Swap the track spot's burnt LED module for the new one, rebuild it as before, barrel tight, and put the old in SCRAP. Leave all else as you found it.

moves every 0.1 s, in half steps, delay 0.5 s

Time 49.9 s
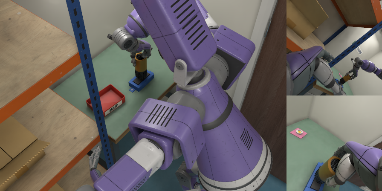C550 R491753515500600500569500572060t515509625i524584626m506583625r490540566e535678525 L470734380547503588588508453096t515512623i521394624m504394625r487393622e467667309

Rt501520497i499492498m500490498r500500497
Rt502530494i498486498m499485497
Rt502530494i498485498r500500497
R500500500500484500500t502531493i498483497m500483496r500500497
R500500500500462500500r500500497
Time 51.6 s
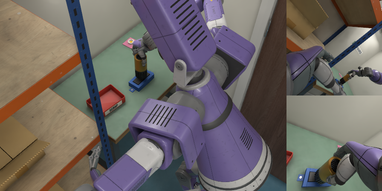C550 R490753515501600500446500584050t515513624i523578625m506578625r490541557e563681530 L470734380547503588588508453096t515512623i521394624m504394625r487393622e467667310

R501500504498420500500
R501500504498422499500
R501500504498420499500
R499500502498418499500
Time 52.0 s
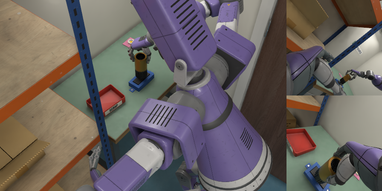C550 R491753515501600501404500527050t514513624i524578625m506579625r490542556e584688527 L470734380547503588588508453096t515512623i521394624m504394625r487393622e467667309

R499500502498410499500
R500500502500398498500
R500500502498392499500t502531493r500501500
R498500500498388499500
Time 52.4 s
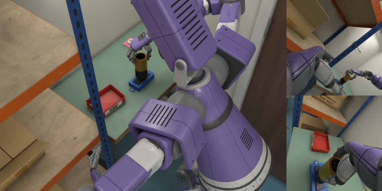C550 R491753515500600501405500470050t514513624i524578625m506579625r490542556e586688527 L470734380547503588588508453096t515512623i521394624m504394625r487393622e467667309

R498500500500390498500
R500500500500388498500e392494496
R500500500501388498500
R498500500501392498500e405486485
